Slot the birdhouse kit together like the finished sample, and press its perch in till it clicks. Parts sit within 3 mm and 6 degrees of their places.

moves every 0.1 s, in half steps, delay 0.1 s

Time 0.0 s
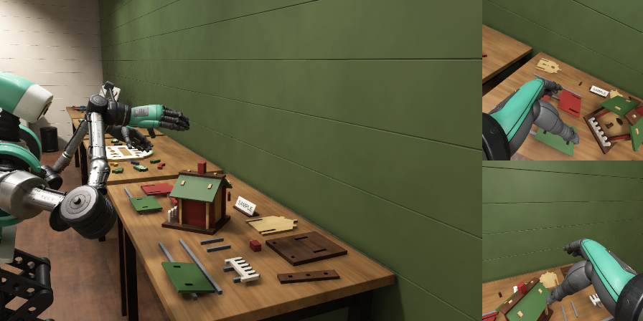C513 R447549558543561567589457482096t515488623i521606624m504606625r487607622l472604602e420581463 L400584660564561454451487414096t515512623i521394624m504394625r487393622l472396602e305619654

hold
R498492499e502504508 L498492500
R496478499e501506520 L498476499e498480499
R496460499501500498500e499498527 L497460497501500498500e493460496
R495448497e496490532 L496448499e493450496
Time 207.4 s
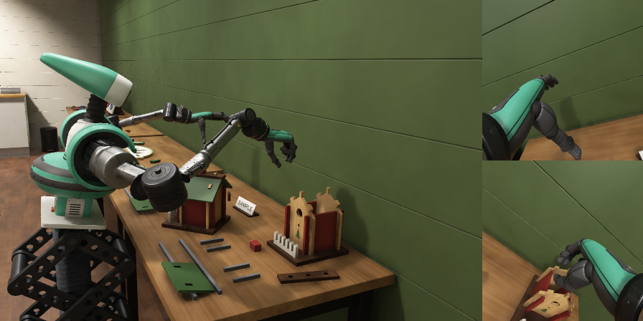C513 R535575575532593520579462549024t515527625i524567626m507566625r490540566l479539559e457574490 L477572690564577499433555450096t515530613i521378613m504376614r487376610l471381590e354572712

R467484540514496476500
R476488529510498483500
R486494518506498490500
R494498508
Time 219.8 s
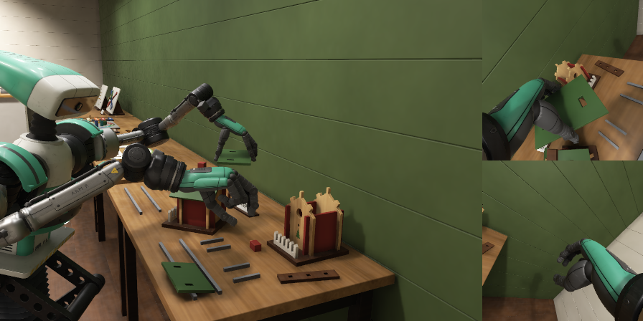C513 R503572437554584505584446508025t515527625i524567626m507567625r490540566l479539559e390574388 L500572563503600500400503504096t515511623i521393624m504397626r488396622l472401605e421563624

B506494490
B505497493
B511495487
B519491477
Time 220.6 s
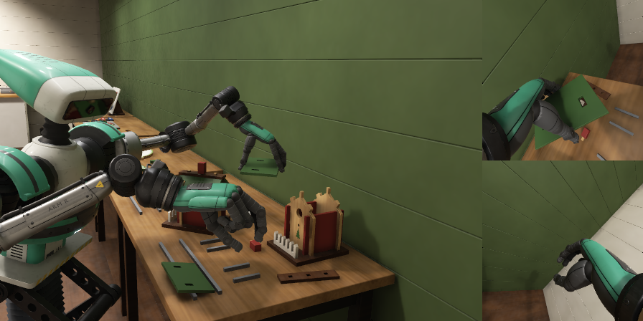C513 R506572408554584498584446497025t515527625i524567626m507567625r490540566l479539559e387574375 L520572533503600500402503518096t515511623i521393624m504397626r488396622l472401605e449563604

B533483460
B530484463
B524486469
Lr500503501 B518491478
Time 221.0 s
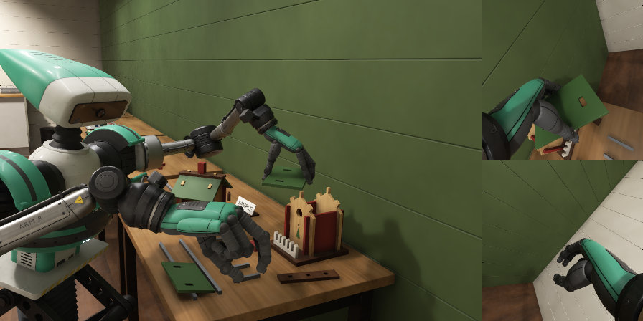C513 R506572383554584491583446487025t515527625i524567626m507567625r490540566l479539559e384574363 L535572505502600499404503529096t515511623i521393624m504397626r488396622l472401605e474563584

B510495488
hold
hold
hold
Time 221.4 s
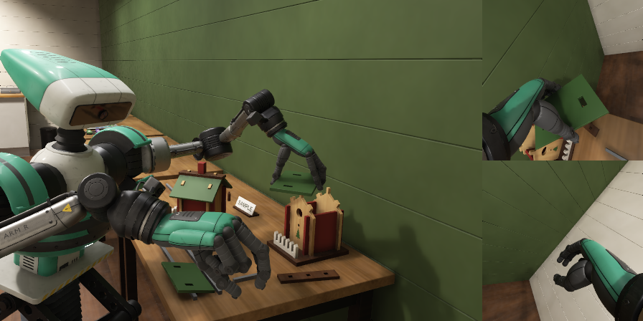C513 R505572376553584490582446484025t515527625i524567626m507567625r490540566l479539559e382574359 L538572498502600499405503532096t515511623i521394624m504397626r488396622l472401605e482563576

Lr500501500
hold
hold
hold
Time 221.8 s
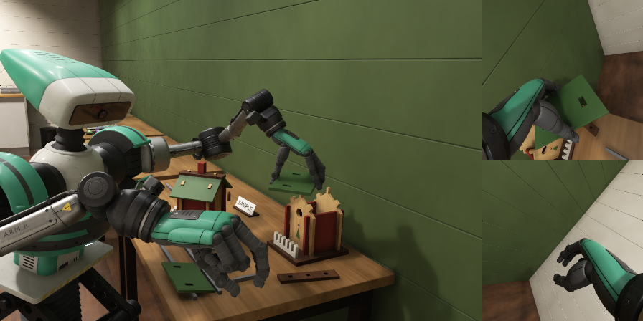C513 R505572376553584490582446484025t515527625i524567626m507567625r490540566l479539559e382574360 L537572498503600499405503532096t515511623i521393624m504397626r487396622l472401605e481563576

hold
L500476506498494500500
L502456514497488503500
L504452524495480505500
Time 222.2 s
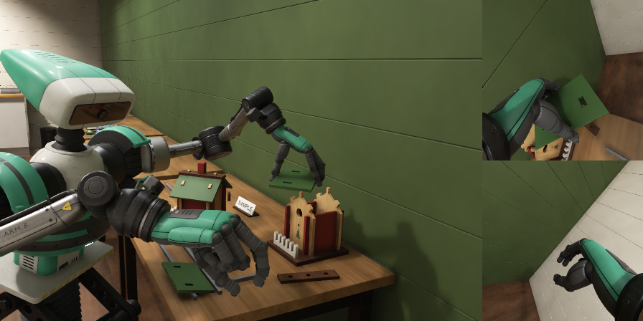C513 R505572376553584489582446484025t515527625i524567626m507567625r490540566l479539559e382574360 L537569499502600498404503529096t515511623i521393624m504397626r487396622l472401605e481562576

L505460534493470506500
L506470540491466506500
L507476542491466506500
L509482541492466508500
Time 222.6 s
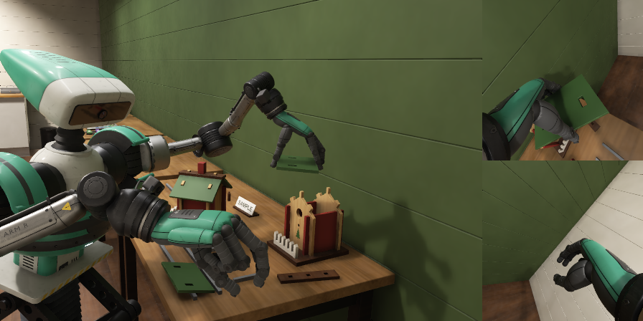C513 R505572376553584490582446484025t515527625i524567626m507567625r490540566l479539559e382574360 L538561506498600493400499508096t515511623i521393624m504397626r487396622l472401605e481559575

L507488542492464508500
L507492542492464508500
L507492542491466506500
L506494540491466506500i500505501r500503501
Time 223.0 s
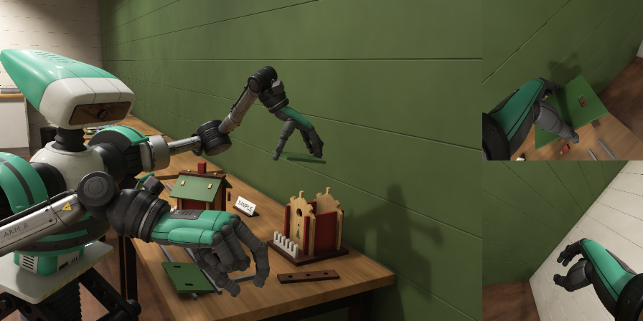C513 R505572376553584490582446484025t515527625i524567626m507567625r490540566l479539559e382574360 L540559515495599485402492482096t515511623i521393624m504397626r487396622l472401605e480558577

L506498540492466508500
L506500540492466508500e492494510
L507500542492466508500e488490516
L507500542492464508500e486484516
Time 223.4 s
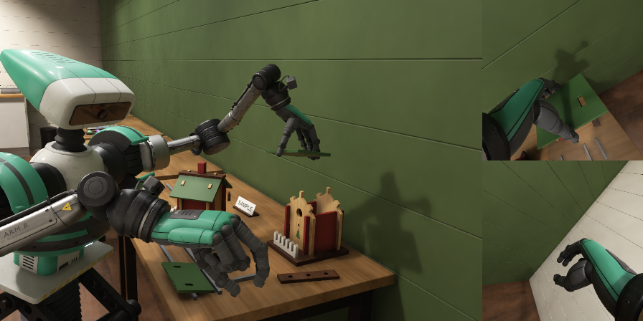C513 R505572376553584490582446484025t515527625i524567626m507567625r490540566l479539559e382574359 L541559523495597477410485458096t515510624i521394624m504397625r487396622l472401605e479558578

L505502542492464508500
L505504542491466506500
L507506542491466506500e491494513
L507506542492466508500e491490513
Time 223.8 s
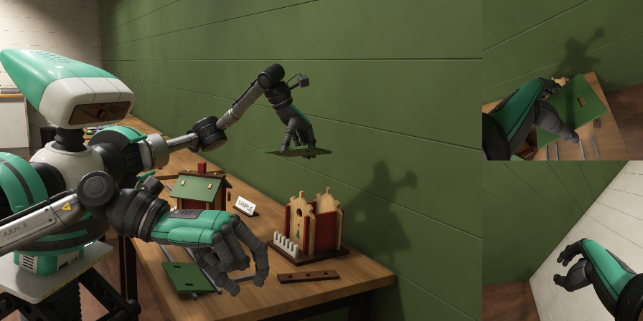C513 R505572376553584490582446484025t515527625i524567626m507567625r490540566l479539559e382574360 L543559532496595469425477437096t515510624i521394624m504397625r487396622l472401605e477556581

L507506542492466508500e490492511
Re498498499 L506510540492466508500e490492511
L505510542491466506500e490494511
L505512542491464506500e488498511
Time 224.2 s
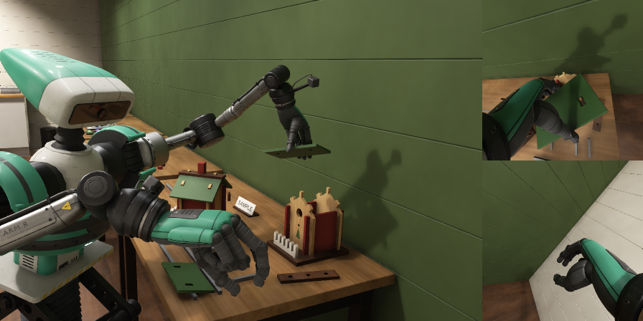C513 R505572376553584489582446484025t515527625i524567626m507567625r490540566l479539559e382573359 L544561541500593462446468422096t515510624i521394624m504397625r487396622l472401605e474554584

L507510542492464508500e488490509
L507514542492466508500e488492509
L507516542491466506500e492496508
L507518542492466508500e493498506
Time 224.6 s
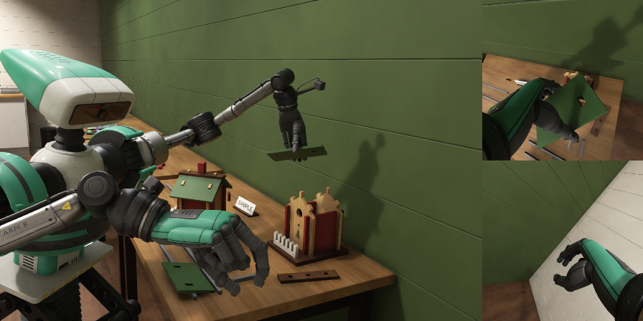C513 R505572376553584489582446484025t515527625i524567626m507567625r490540566l479539559e382573359 L546564550506590457470460413096t515510624i521394624m504397625r487396622l472401605e472553586

L507518542492466508500e493496506
L507520544492466508500e493500506
L507522544491464506500e492504508
L505528544491464506500e498508507
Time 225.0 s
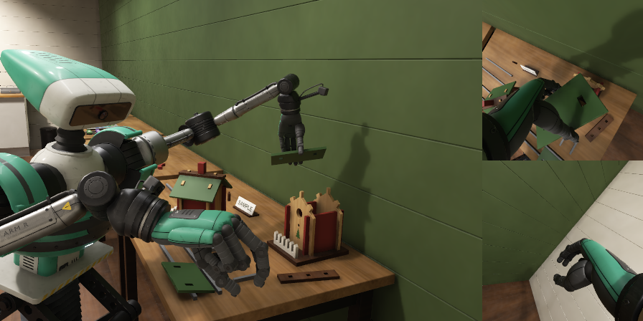C513 R505572376553584489582446484025t515527625i524567626m507567625r490540566l479539559e382573359 L548569559512588453495453412096t515510624i521394624m504397625r487396622l472401605e470552588

L507530544492466508500e497508505
Re500506500 L509536543492466508500
L510542545491466506500
L510554547491466506500
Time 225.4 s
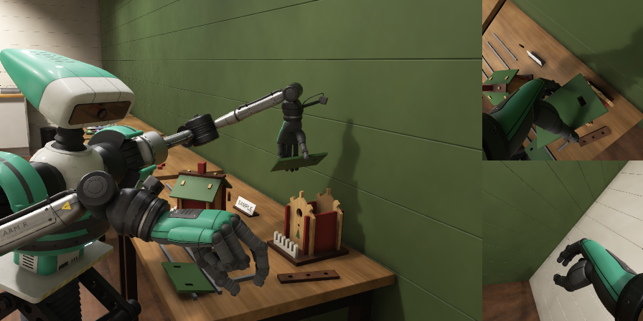C513 R505572376553584490582446484025t515527625i524567626m507567625r490540566l479539559e382573359 L550576568520585452521448417096t515510624i521394624m504397625r487396622l472401605e470554589

L512566546491468506500
L513580536495478505500
L512586524497488503500t499491502i501504502m500504500r500502500
L511570510
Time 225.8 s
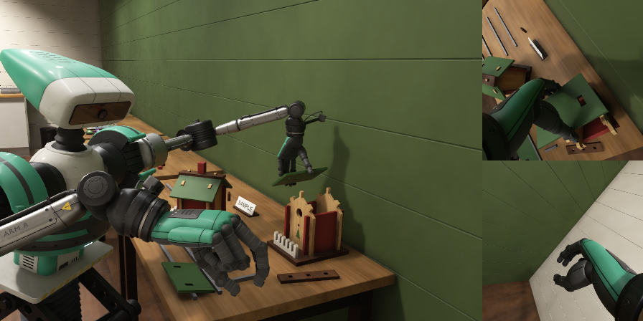C513 R505572376553584489582446484025t515527625i524567626m507567625r490540566l479539559e382574360 L553592577526584452539445426096t515510624i521394624m504397625r487396622l472401605e469559590

L506548500
L501524498
hold
hold
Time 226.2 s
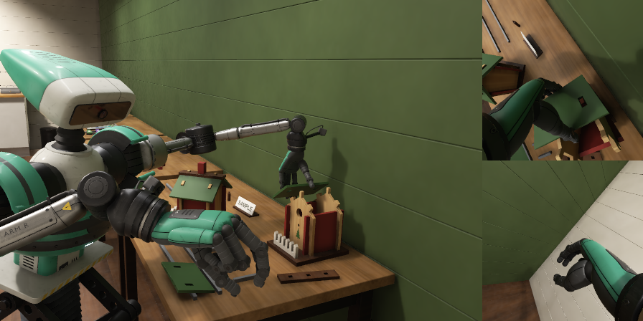C513 R505572376553584489582446484025t515527625i524567626m507567625r490540566l479539559e382574360 L554601577526583451540445427096t514510624i522393624m504397625r487396622l472401605e468562591

hold
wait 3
L504506491502498500500
L507514480506496499500
L509516479
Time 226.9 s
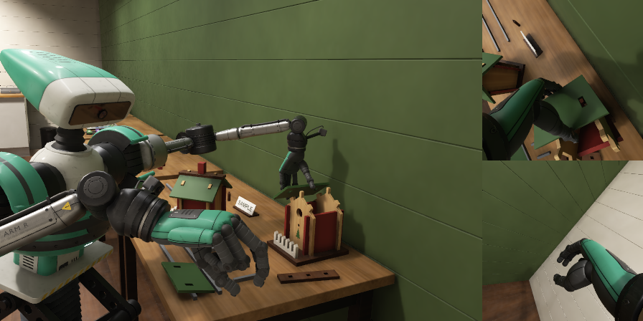C513 R505572376553584489582446484025t515527625i524567626m507567625r490540566l479539559e382574359 L555602576527584453540446426096t514510624i522393624m504397625r487396622l472401605e469562591

L507514486501500498500t500492502i499505501r500503501
L502508493
hold
hold
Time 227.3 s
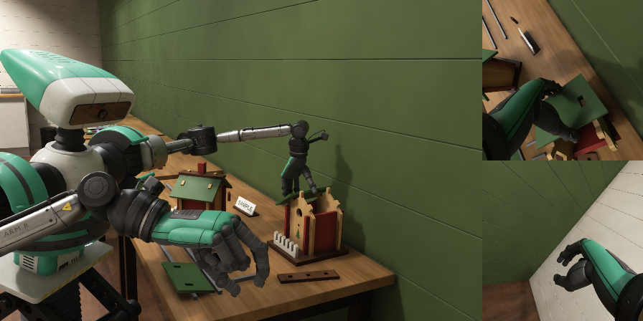C513 R505572376553584490582446484025t515527625i524567626m507567625r490540566l479539559e382574359 L556605574528584454540446426096t515510624i521395624m504397625r487396622l472401605e470563590

hold
hold
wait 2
L500498500499502502500e501490498
L500496500499504504500
